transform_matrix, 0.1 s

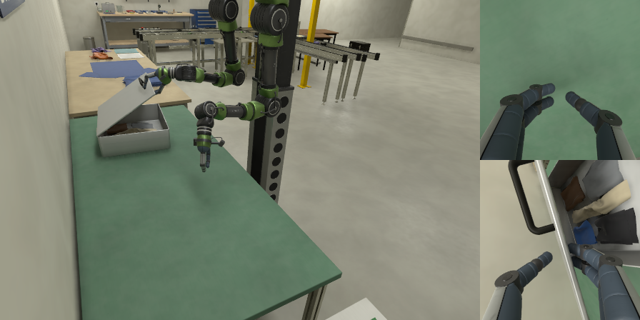R 507 -237 318, 70 -33 -63, -57 26 -78, 24, tips 0 -20 145, 12 19 147, -12 22 147. L 419 332 137, 0 0 -100, 50 87 0, 16, tips 0 17 146, 12 -16 147, -12 -16 147. Base. Camera 812 1345 817, -42 -75 -51, -88 46 4
right matrix: -0.421 -0.571 0.705 0.507 -0.907 0.264 -0.328 -0.237 0.001 -0.777 -0.629 0.318; gripper: 0.024; thumb: 0.000 -0.020 0.145; index: 0.012 0.019 0.147; middle: -0.012 0.022 0.147
left matrix: -0.867 0.499 0.001 0.419 0.499 0.867 0.002 0.332 0.000 0.002 -1.000 0.137; gripper: 0.016; thumb: 0.000 0.017 0.146; index: 0.012 -0.016 0.147; middle: -0.012 -0.016 0.147
base: 0.000 0.000 0.000

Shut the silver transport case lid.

right matrix: -0.429 -0.534 0.729 0.485 -0.903 0.250 -0.349 -0.235 0.004 -0.808 -0.589 0.284; gripper: 0.022; thumb: 0.000 -0.020 0.146; middle: -0.012 0.016 0.146
left matrix: -0.867 0.499 0.002 0.419 0.499 0.867 0.003 0.332 0.000 0.003 -1.000 0.137
